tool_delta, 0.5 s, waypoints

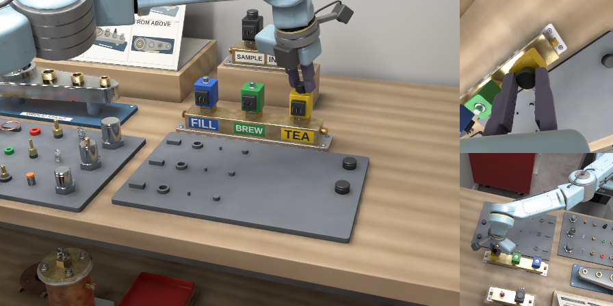R 116 385 921, 21 95 22, 71 1 -70, 21. Camera 496, -1 49 87, 100 3 0

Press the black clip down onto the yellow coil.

R508500487500500500510
